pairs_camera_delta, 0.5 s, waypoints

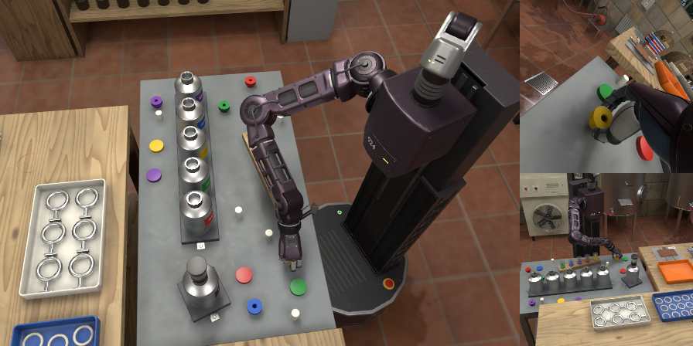R 96 251 1279, -4 53 85, 12 85 -52, 34, tips 13 15 104, 20 62 105, 6 62 105, -8 34 52, -17 33 47. Base. Camera 1250, 4 -53 -85

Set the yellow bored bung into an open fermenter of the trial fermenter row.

position x=-54 y=-88 z=-22 rotation rx=+0.0 ry=+3.8 rz=+5.8 grip=-15 thumb thumb_x=+1 thumb_y=+15 thumb_z=-3 index index_x=-1 index_y=-8 index_z=-2 middle middle_x=+0 middle_y=-7 middle_z=-2 ring ring_x=+0 ring_y=+0 ring_z=-3 little little_x=+0 little_y=+0 little_z=-3 | base forward=+0 left=+0 turn_left=+0.0
